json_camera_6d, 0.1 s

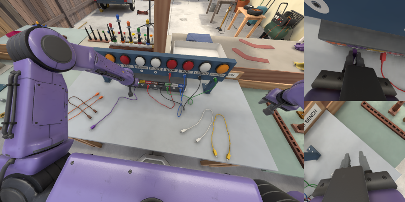R 591 14 522, 36 20 91, 68 61 -41, 29. L -126 -118 763, 8 7 99, 99 12 -8, 12. Base. Head 7 56. Camera 625, 0 -56 -83
{"right": {"position": [0.591, 0.014, 0.522], "rotation": [0.633, -0.770, -0.087, 0.683, 0.608, -0.405], "gripper": 0.029}, "left": {"position": [-0.126, -0.118, 0.763], "rotation": [0.128, -0.990, 0.065, 0.989, 0.122, -0.085], "gripper": 0.012}, "base": [0.000, 0.000, 0.000], "head": [0.123, 0.979]}

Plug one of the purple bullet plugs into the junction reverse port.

{"right": {"position": [0.591, 0.012, 0.524], "rotation": [0.633, -0.770, -0.086, 0.683, 0.607, -0.407], "gripper": 0.029}, "left": {"position": [-0.124, -0.132, 0.773], "rotation": [0.124, -0.992, 0.029, 0.989, 0.121, -0.088], "gripper": 0.000}, "base": [0.000, 0.000, 0.000], "head": [0.123, 0.978]}
